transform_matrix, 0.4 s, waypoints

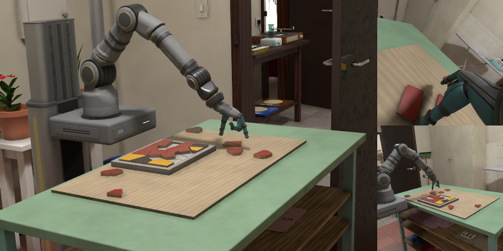R 582 39 60, -1 12 -99, 100 4 -1, 55, tips 13 -7 104, 13 85 105, 6 37 62. Base. Camera 1460 -1658 552, -51 83 -23, 85 52 -4
matrix: -0.039 0.999 -0.014 0.582 0.992 0.041 0.123 0.039 0.123 -0.009 -0.992 0.060; gripper: 0.055; thumb: 0.013 -0.007 0.104; index: 0.013 0.085 0.105; middle: 0.006 0.037 0.062
base: 0.000 0.000 0.000

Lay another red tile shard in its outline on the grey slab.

matrix: -0.358 0.932 -0.051 0.563 0.913 0.361 0.191 0.071 0.196 0.022 -0.980 0.038; thumb: 0.013 -0.007 0.105; index: 0.013 0.085 0.106; middle: 0.006 0.037 0.061
